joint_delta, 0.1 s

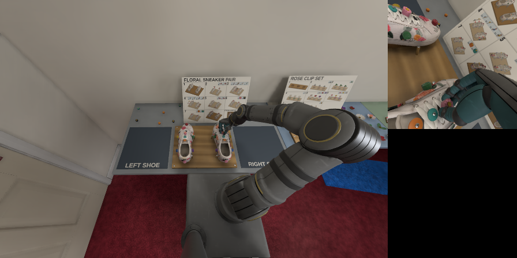R joints 68 29 61 126 -12 26 -28, 407 -6 915, -28 0 -96, 85 46 -25, 8, tips 13 25 104, 21 45 105, 5 45 104. Torso joints 576. Base. Head 0 56. Camera 9 159 1536, 56 0 -83, 0 -100 0

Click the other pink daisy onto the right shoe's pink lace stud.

R503497505498504506500492t502523492i497491496m499494497 B500500500
